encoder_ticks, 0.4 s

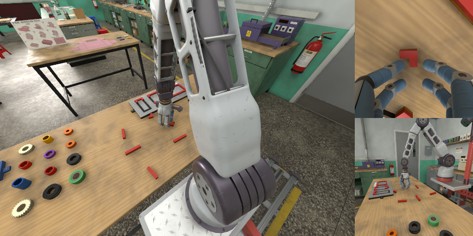R joints 12 33 128 3 19 -141, 692 -87 26, 1 2 -100, -59 81 1, 29, tips 18 -22 146, 18 23 146, -18 22 146, -18 -22 147. Torso joints 423. Base. Head -36 47. Camera 270 143 574, 55 -40 -74, -59 -81 0
2189,2418,3506,2080,2266,441,29,18,-22,146,18,23,146,-18,22,146,-18,-22,147,423,0,0,2048,1638,2586

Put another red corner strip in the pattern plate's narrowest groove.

2189,2429,3505,2082,2255,440,16,18,-14,146,18,17,146,-18,15,146,-18,-14,147,424,0,0,2048,1639,2587
